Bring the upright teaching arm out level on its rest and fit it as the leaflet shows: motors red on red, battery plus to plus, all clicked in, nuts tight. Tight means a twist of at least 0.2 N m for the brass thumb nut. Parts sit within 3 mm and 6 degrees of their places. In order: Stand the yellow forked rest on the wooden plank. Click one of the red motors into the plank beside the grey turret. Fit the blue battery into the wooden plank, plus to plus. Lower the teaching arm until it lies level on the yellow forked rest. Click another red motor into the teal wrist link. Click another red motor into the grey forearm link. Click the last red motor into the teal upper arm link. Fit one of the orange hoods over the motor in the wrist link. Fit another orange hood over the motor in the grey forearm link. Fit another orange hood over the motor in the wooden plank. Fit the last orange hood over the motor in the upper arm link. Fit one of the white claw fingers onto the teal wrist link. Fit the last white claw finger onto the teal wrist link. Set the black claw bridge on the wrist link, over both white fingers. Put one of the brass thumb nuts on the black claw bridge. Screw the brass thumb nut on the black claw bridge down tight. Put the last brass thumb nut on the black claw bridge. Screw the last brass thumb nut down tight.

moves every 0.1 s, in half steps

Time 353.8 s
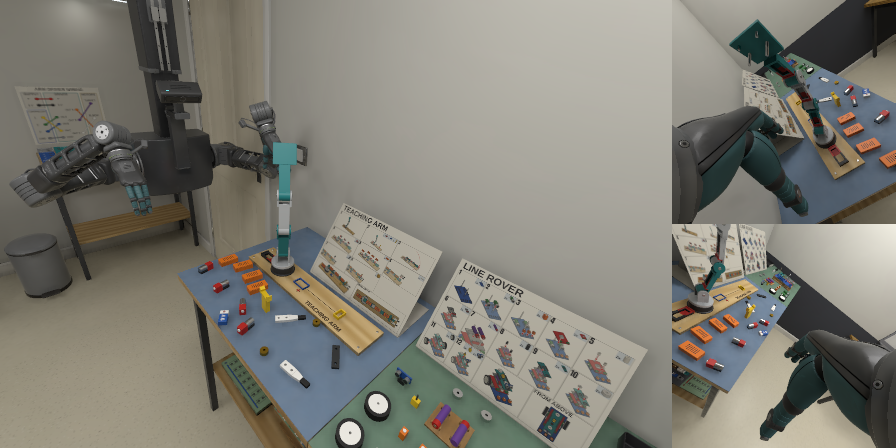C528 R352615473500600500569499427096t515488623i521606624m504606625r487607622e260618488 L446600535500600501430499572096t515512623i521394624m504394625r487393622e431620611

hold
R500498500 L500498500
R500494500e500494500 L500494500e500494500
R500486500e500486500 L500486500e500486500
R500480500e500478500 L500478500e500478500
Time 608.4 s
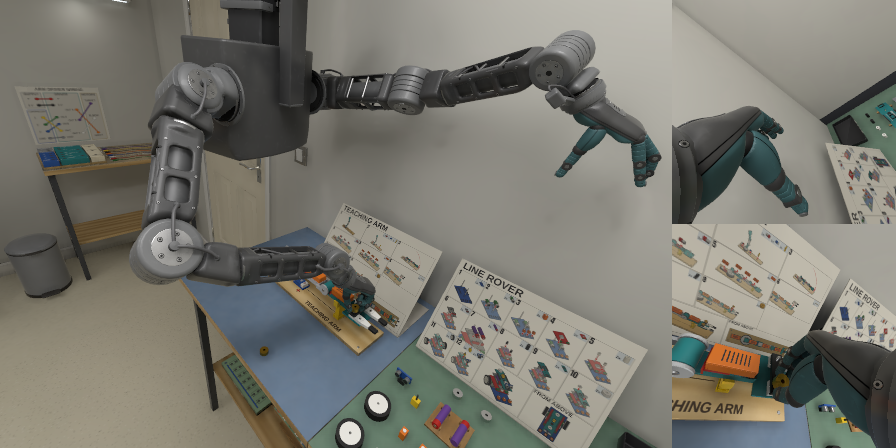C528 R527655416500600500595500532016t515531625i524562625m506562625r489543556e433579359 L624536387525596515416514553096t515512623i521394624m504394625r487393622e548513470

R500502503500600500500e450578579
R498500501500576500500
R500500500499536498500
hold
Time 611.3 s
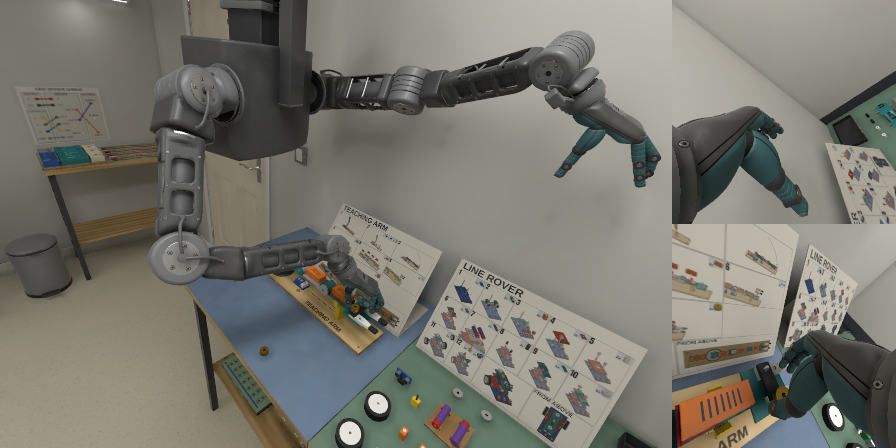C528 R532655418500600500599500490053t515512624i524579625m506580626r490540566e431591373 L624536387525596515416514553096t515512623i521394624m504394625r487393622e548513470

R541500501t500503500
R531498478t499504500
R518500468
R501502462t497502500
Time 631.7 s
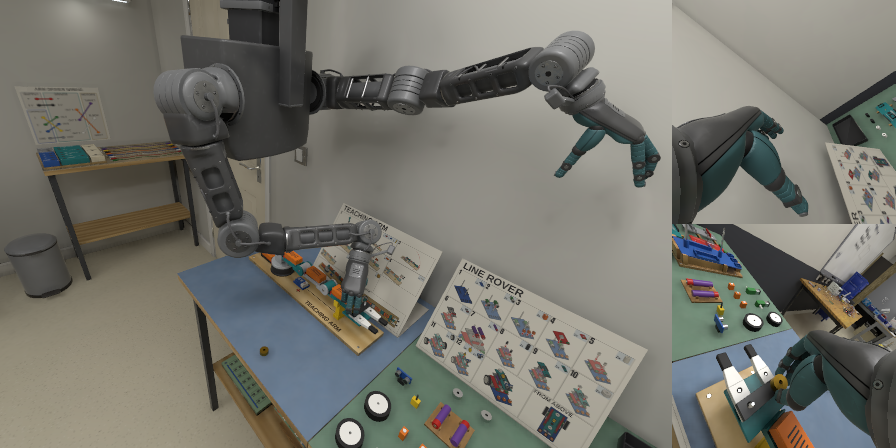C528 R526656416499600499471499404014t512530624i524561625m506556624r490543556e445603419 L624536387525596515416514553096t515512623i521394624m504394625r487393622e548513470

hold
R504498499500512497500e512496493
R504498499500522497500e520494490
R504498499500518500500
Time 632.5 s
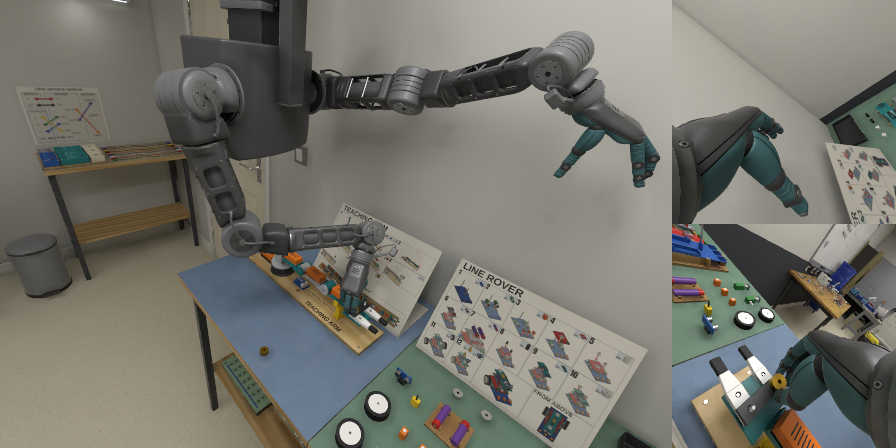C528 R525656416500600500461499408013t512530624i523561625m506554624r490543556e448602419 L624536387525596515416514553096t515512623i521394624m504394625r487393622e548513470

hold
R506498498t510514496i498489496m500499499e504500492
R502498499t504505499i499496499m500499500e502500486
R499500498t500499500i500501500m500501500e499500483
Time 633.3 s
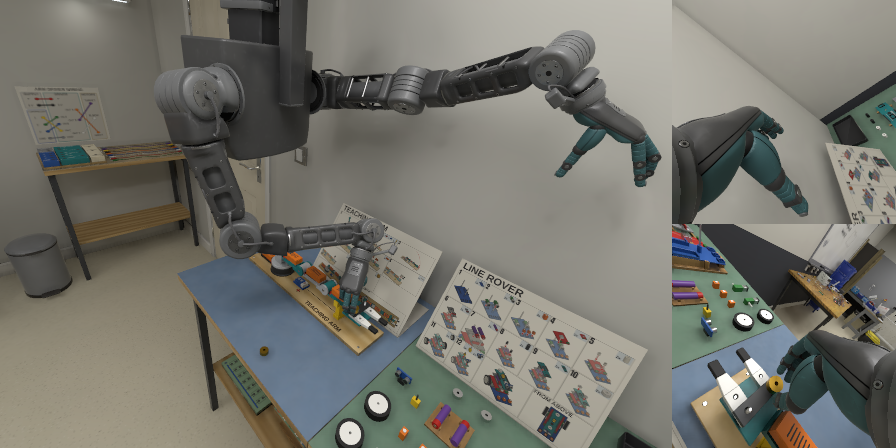C528 R525654416501600500460500408025t513524624i523567625m506561624r490543556e447602417 L624536387525596515416514553096t515512623i521394624m504394625r487393622e548513470

R498476501t502499501m500508501r500497507e491504537
R500484500r500499506e495500526
Rr500500504
Rm500501500
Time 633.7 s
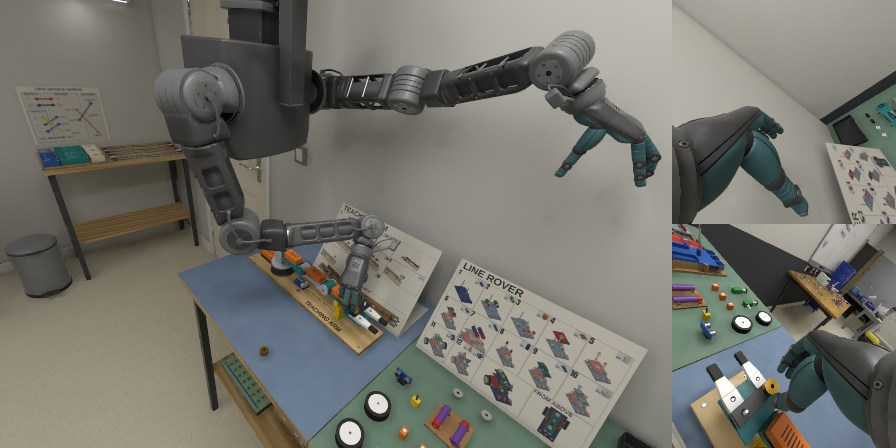C528 R525651416500600500460500408032t515523625i523570625m506569625r490540565e445602422 L624536387525596515416514553096t515512623i521394624m504394625r487393622e548513470

Ri501500500r500500501
R501500502t500501500r500500501
R508502501
R513506500e517496492
R510504500e513498490
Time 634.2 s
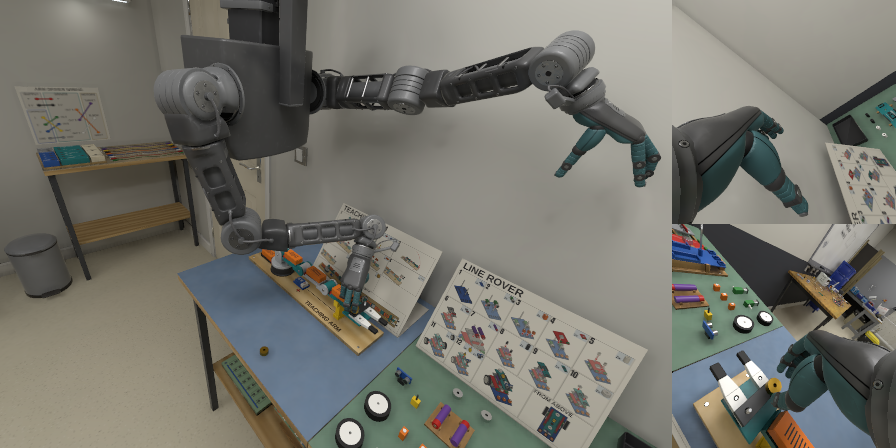C528 R526652416500600500460500408031t515524625i524570625m506570625r490540566e447602422 L624536387525596515416514553096t515512623i521394624m504394625r487393622e548513470

hold
R500500500501500502500
hold
hold
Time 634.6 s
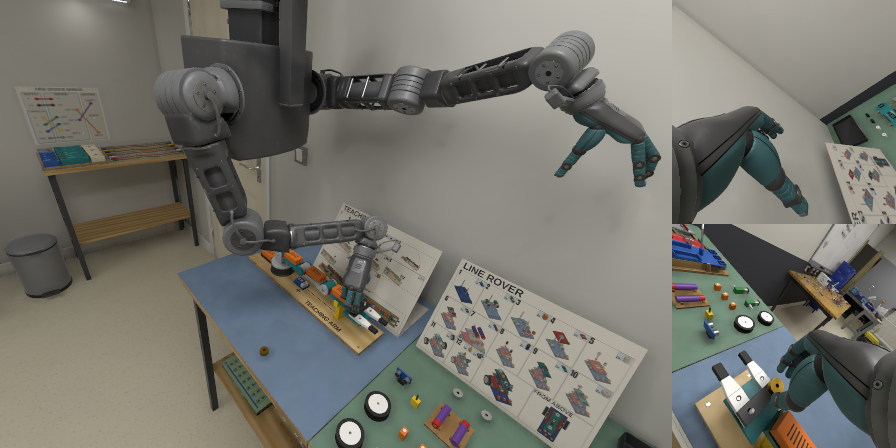C528 R526652416500600500460500408031t515524625i524570625m506570625r490540566e448602421 L624536387525596515416514553096t515512623i521394624m504394625r487393622e548513470

R498514501500498500500e501500489
R498526501500494500500e502500473
R500516500500474500500e492502453
R502496499500452500500e476504443
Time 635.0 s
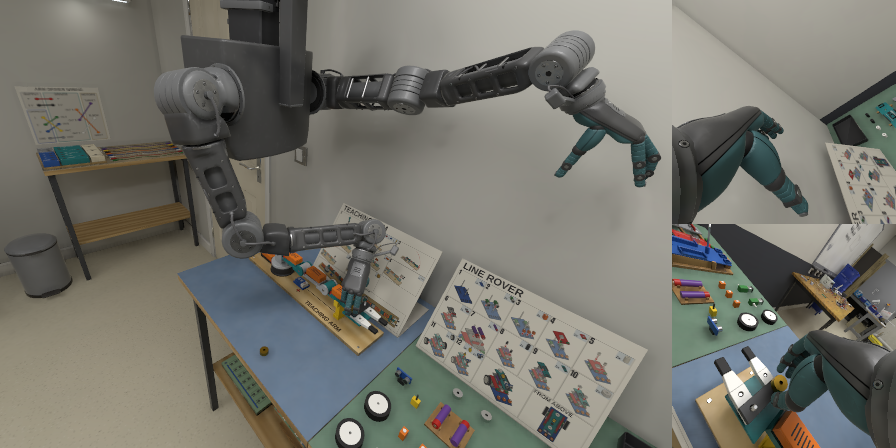C528 R527655416500600500467500406031t515524625i524570625m506570625r490540566e448602416 L624536387525596515416514553096t515512623i521394624m504394625r487393622e548513470

R500486497502426499500
R499484498502408499500
R499490498500400500500e446490400
R500496500500398500500e452480395
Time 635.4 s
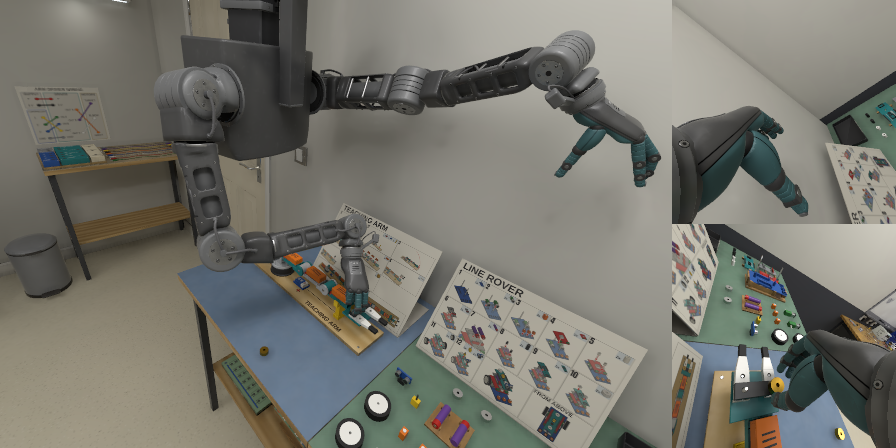C528 R527652416500600500527500404031t515524625i524570625m506570625r490540566e438602399 L624536387525596515416514553096t515512623i521394624m504394625r487393622e548513470

R502500499502398499500
R499500498503398500500
R502500499503398500500e469452398
R502500499502400499500
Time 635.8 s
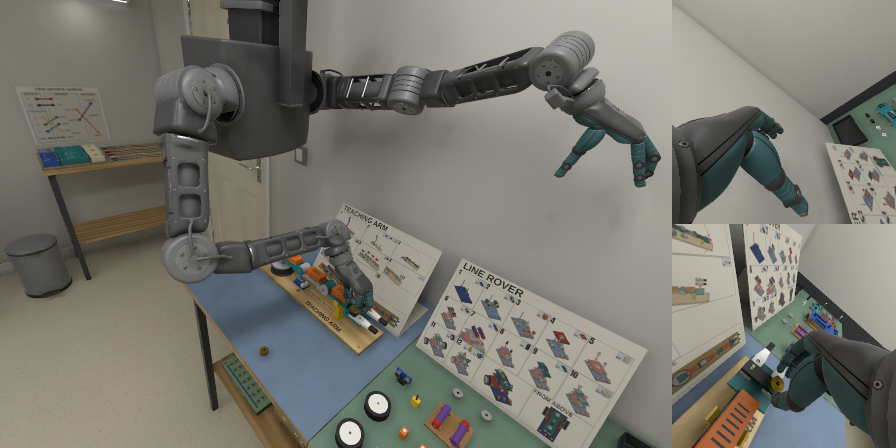C528 R527652416499600499584500446031t515524625i524570625m506570625r490540566e430595379 L624536387525596515416514553096t515512623i521394624m504394625r487393622e548513470

R502506499502408499500
R500512500504420499500e501448433
R504516499504446499500e509462455
R505514496502472499500
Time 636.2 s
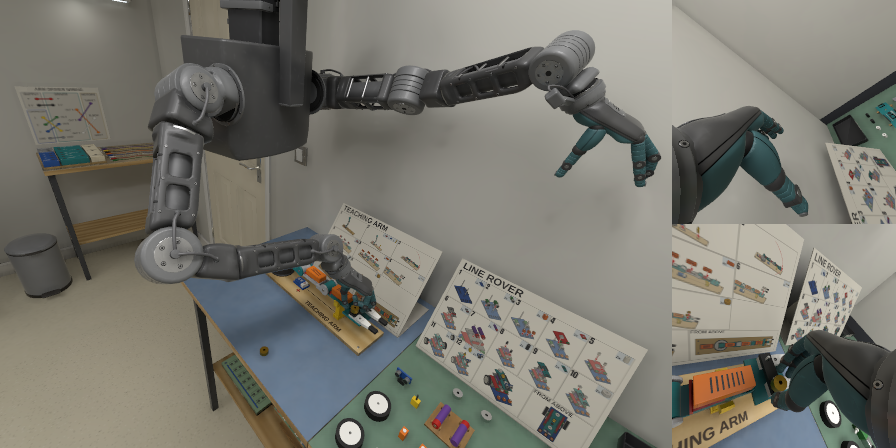C528 R527654416500600499600500499031t515524625i524570625m506570625r490540566e430585365 L624536387525596515416514553096t515512623i521394624m504394625r487393622e548513470

hold
hold
hold
hold
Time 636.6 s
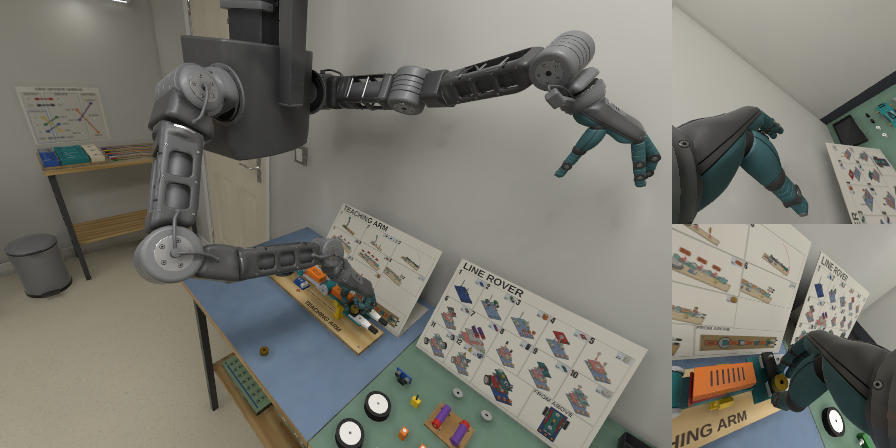C528 R527656416500600500600500503031t515524625i524570625m506570625r490540566e430584364 L624536387525596515416514553096t515512623i521394624m504394625r487393622e548513470

R503502500502498499500t500506500i500495500m500496500
R503502500502496499500
Rt500506500i500495500m500496500
Rt500501499i500495500m500496500
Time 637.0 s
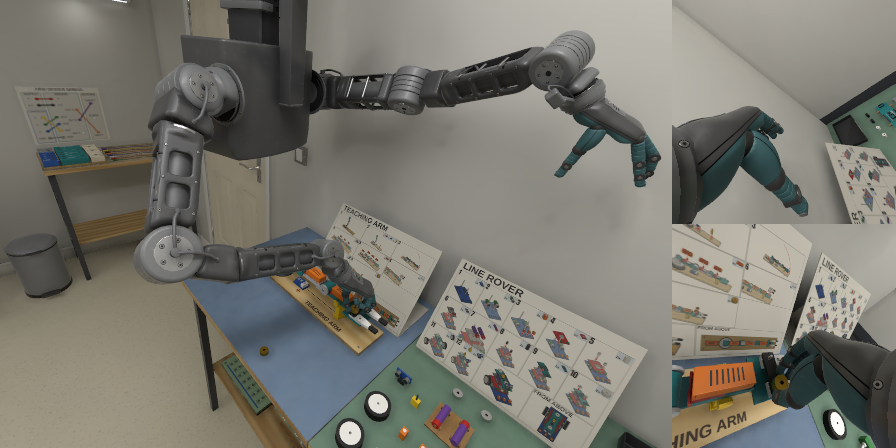C528 R527656416500600500600500505024t515527625i524565625m506566625r490540566e430584364 L624536387525596515416514553096t515512623i521394624m504394625r487393622e548513470

Rt500500499i500495500m500496500
R503500500500502500500i500494500m500496500
R503500500500506500500i499499500m500496500
R500500500501514502500m500496500
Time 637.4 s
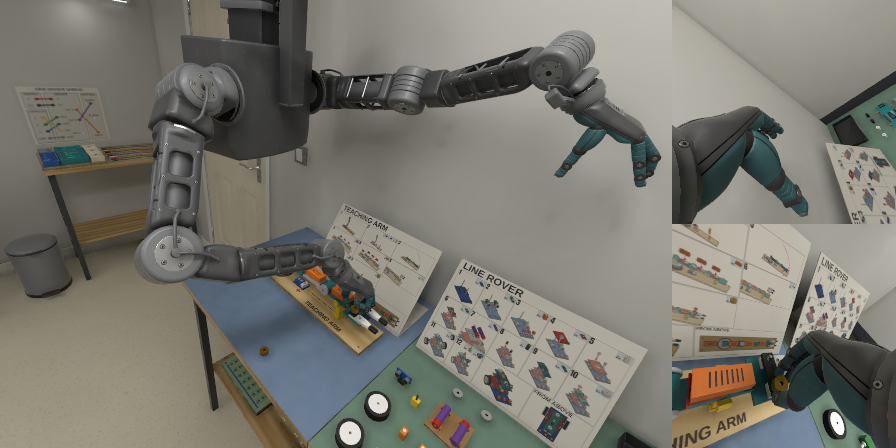C528 R528656416500600500600500503020t514526624i524560626m506561625r490540566e430584365 L624536387525596515416514553096t515512623i521394624m504394625r487393622e548513470

R498500501501544502500m500495500
R498500501498572501500i500498499m501500500
R498500504500558500500t501509498i500494498m500498498r500500499e497536548
R498500501t503517496i499491497m500493496r500500497
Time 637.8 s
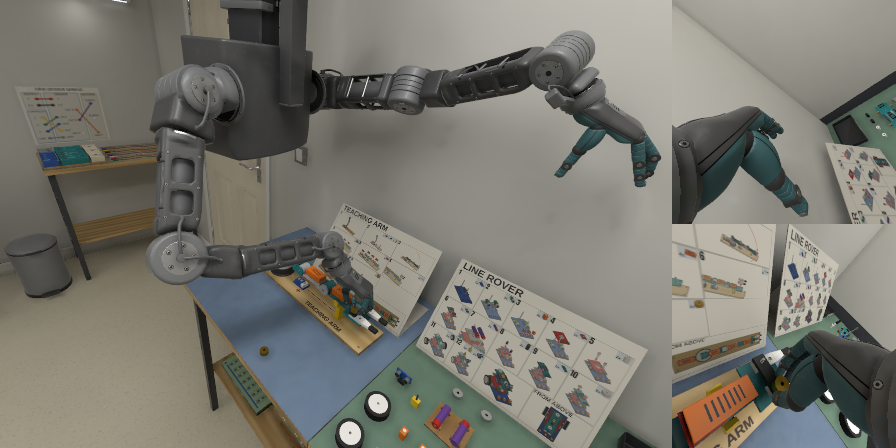C528 R528656416500600501595500467019t514527624i524560625m507562626r490540566e429591373 L624536387525596515416514553096t515512623i521394624m504394625r487393622e548513470

Rt503520494i498490497m499488494
Rt502513496i499494498m499491496r500500497
R500500500498504501500t501513497r500500497
R499500498498522501500
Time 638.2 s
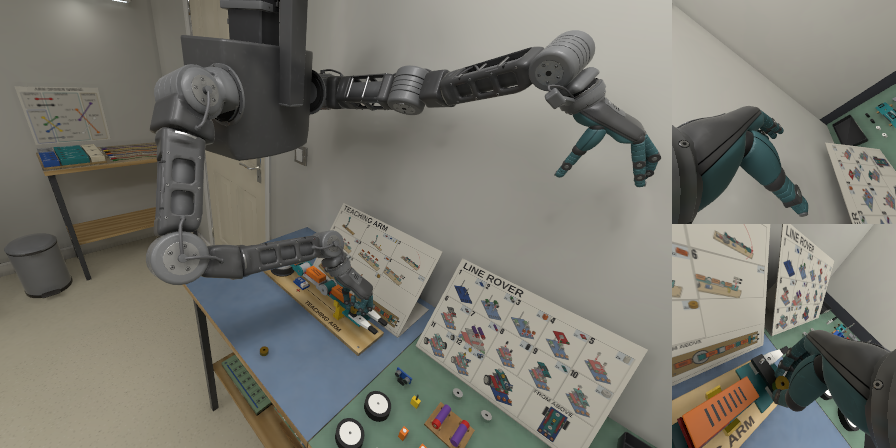C528 R527656416500600501594500465017t515528624i524558625m506560625r490540562e429592374 L624536387525596515416514553096t515512623i521394624m504394625r487393622e548513470

R499500498500542500500r500500497
R497500500500552500500
R500500500498550501500t504513497i498495499r500501497
R500500500498532501500t506515496i498494498m500491496
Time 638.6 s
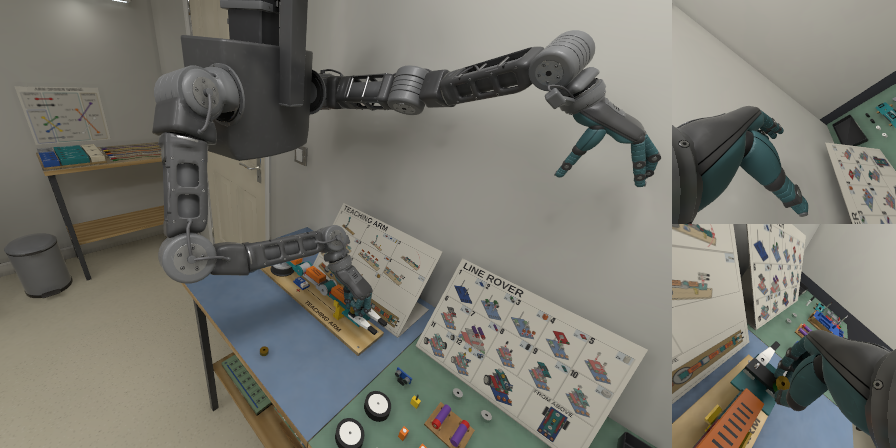C528 R527656416500600501581501441016t511529624i525558625m506560625r490540559e430597383 L624536387525596515416514553096t515512623i521394624m504394625r487393622e548513470

Rt508517495m500490496r500501498
Rt509519494i498493497m500489495r500501499
Rr500501499
R499500498500506500500m499488495r500501499
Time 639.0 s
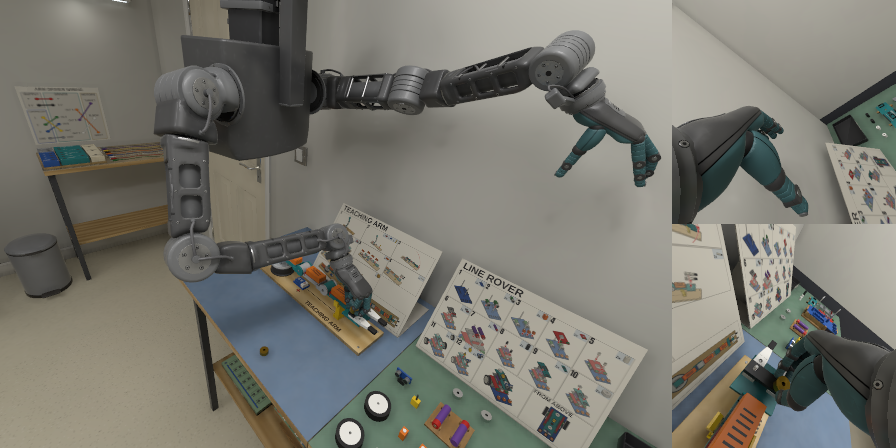C528 R527656416500600501575500433015t510529624i524558625m506561625r490542556e430597384 L624536387525596515416514553096t515512623i521394624m504394625r487393622e548513470

R499500498500530500500t510518495r500501499
R496500498498550501500e517518545
R496500498498540501500
Rt511519494i498490497m500490495
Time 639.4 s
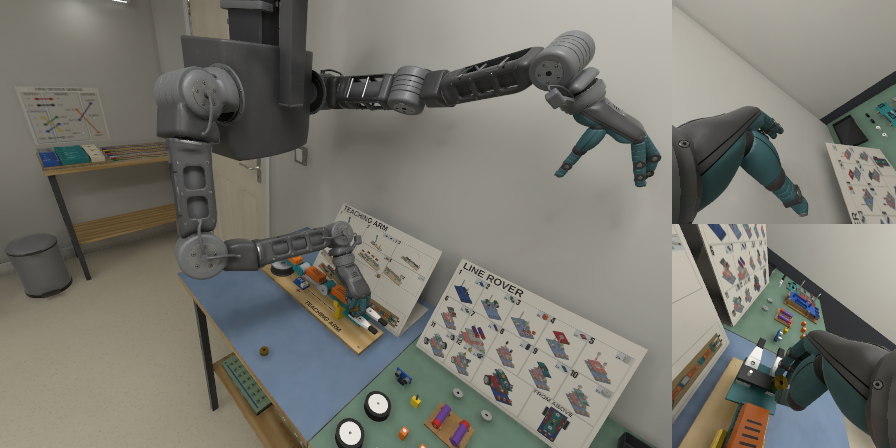C528 R526656415500600500556500417014t512530624i524560625m505557624r490543556e432600390 L624536387525596515416514553096t515512623i521394624m504394625r487393622e548513470

hold
Ri497488496m500494497
hold
hold
R501500502500528500500
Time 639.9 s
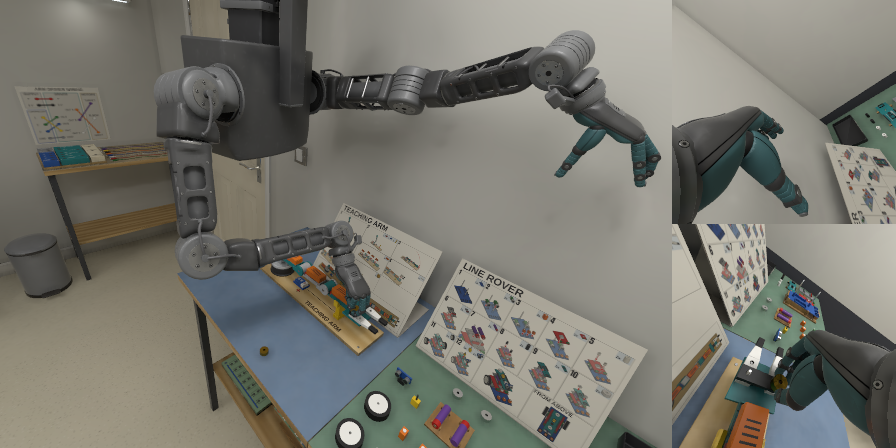C528 R526656415500600500555500417014t513530624i525560626m505556624r490543556e433600391 L624536387525596515416514553096t515512623i521394624m504394625r487393622e548513470

R501500502500552500500
R502500503500542500500
R501500502500518500500t512518494i497487495
hold
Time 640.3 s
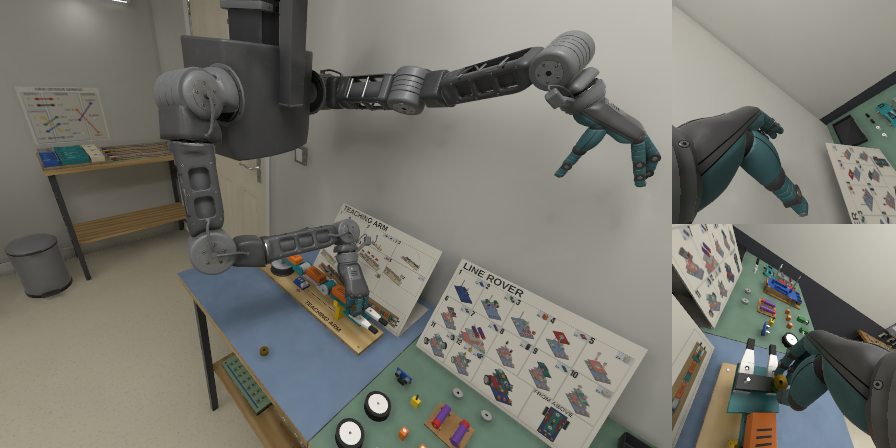C528 R526656415500600500535500406013t510531623i525560626m505557624r490543556e435602398 L624536387525596515416514553096t515512623i521394624m504394625r487393622e548513470

Rt515518494
R501500502500500500500t511513497i497490497m500495498
R501500502500494500500t504504499i499497499m500498499
R501500502500486500500t500499500i500501500m500501500
R500500500500482500500t500497500i500503500m500503500
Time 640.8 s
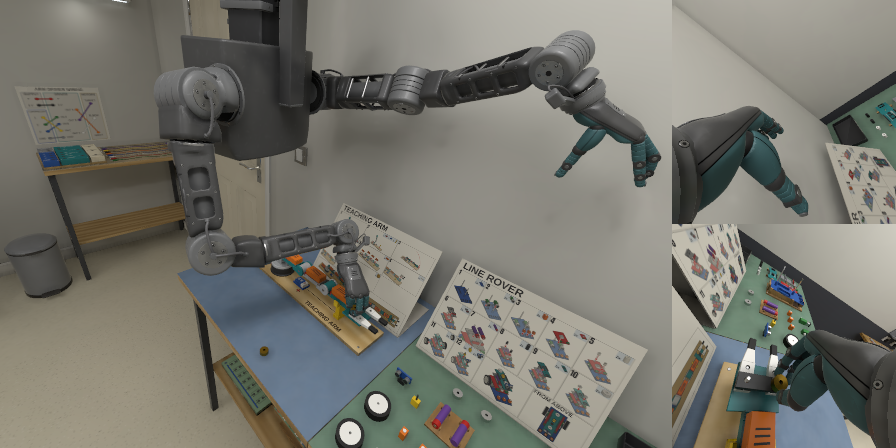C528 R526656415500600500538500407014t509530623i525561626m505557624r490543556e435602397 L624536387525596515416514553096t515512623i521394624m504394625r487393622e548513470

R500496500501482502500t500495500i500505500m500505500
R500482500t503489501i500512500m500514501r500498504e497494480
R494468495500492500500t504493501i498511499m501515501r500497506
R466476486500484500500t504497501i498506500m501509501r500497507
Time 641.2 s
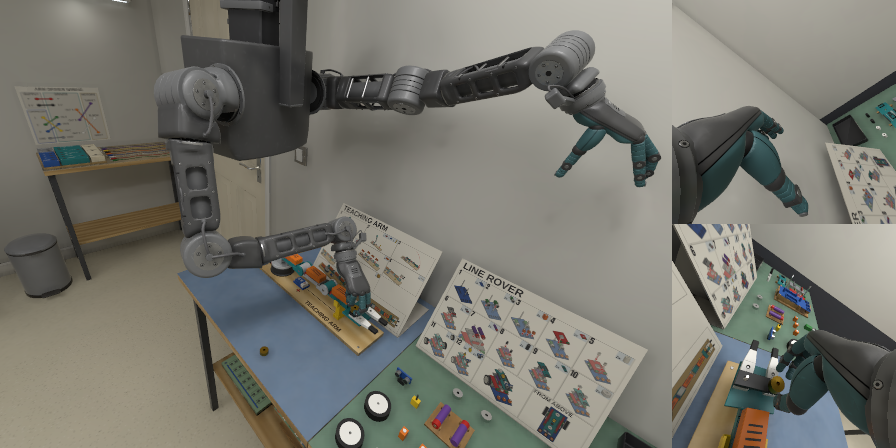C528 R526653416500600501547501412032t511522624i526570626m505568625r490542558e434601393 L624536387525596515416514553096t515512623i521394624m504394625r487393622e548513470

R434494473500470500500t503500500r500499506
R409514464500460500500i500499500m500499500
R402524462500456500500m500499500r500501502
R401530460502456499500e401432412
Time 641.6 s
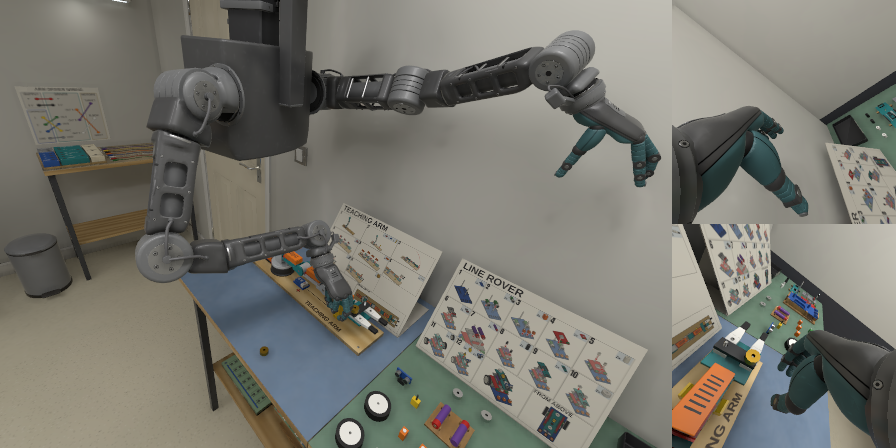C528 R510654409500600500569500427037t515521624i524573625m506573625r490540565e415594379 L624536387525596515416514553096t515512623i521394624m504394625r487393622e548513470

R398530460502454499500r500500501e410420413
R399530457500454500500e417412422
R399530461500454500500e427408435
R401530460502454499500
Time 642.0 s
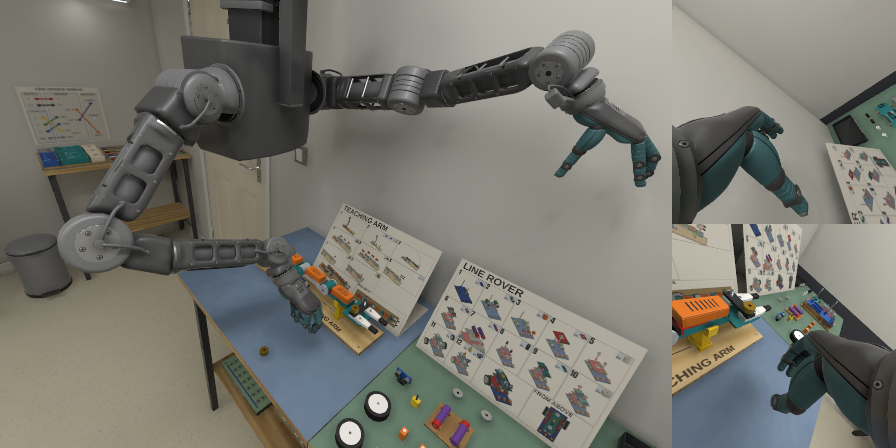C528 R489660401500600500588500453037t515521624i524573625m506572625r490540566e398577363 L624536387525596515416514553096t515512623i521394624m504394625r487393622e548513470

R401530460503456500500
R405530462501458502500
R417526468500462500500
R440528475502472499500
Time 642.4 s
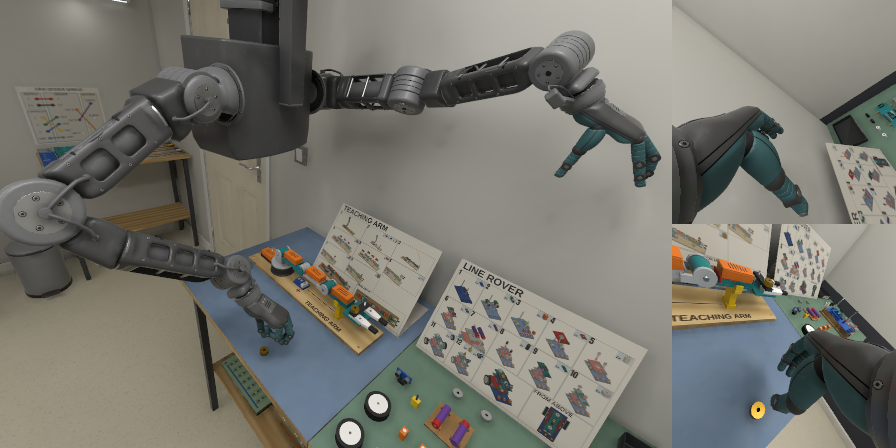C528 R470666393500600500598500482037t515521624i524573625m506572625r490540566e389560355 L624536387525596515416514553096t515512623i521394624m504394625r487393622e548513470

R463528485502484499500
R486518495500492500500
hold
hold
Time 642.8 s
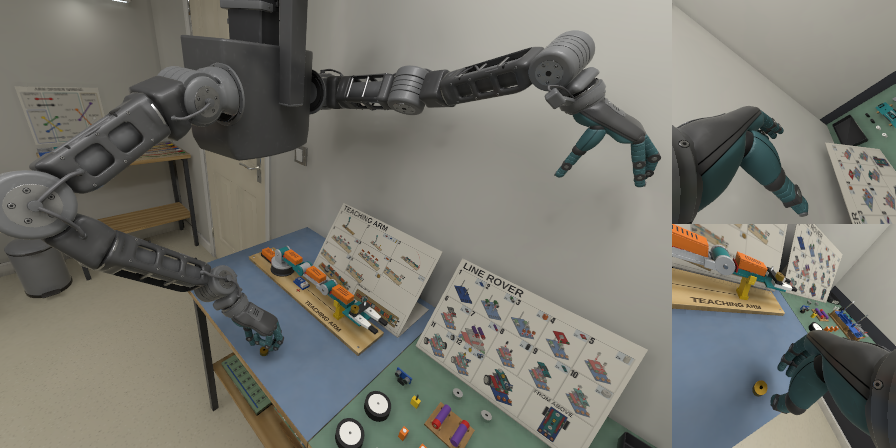C528 R465669391500600500600500490037t515521624i524573625m506572625r490540566e388558355 L624536387525596515416514553096t515512623i521394624m504394625r487393622e548513470

hold
hold
R502514509
R501528517500502500500
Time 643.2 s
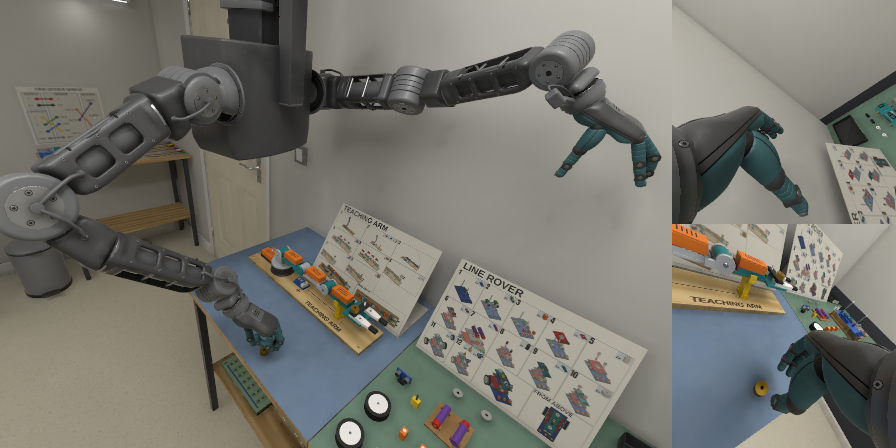C528 R465671392500600500600500490037t515521624i524573625m506572625r490540566e388559355 L624536387525596515416514553096t515512623i521394624m504394625r487393622e548513470

R500540523
R499544518
R500542510
R499534506
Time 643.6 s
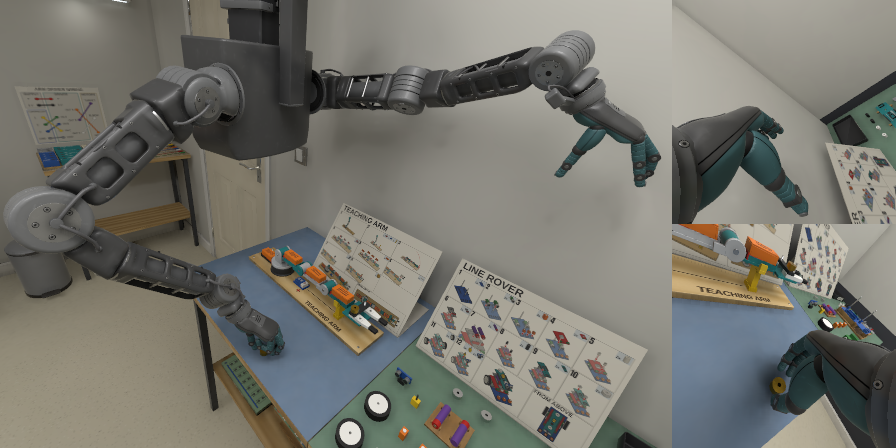C528 R465680395500600500599500489037t515521624i524573625m506572625r490540566e389567360 L624536387525596515416514553096t515512623i521394624m504394625r487393622e548513470

R500520500
hold
hold
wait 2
Rt500504500i500495500m500495500
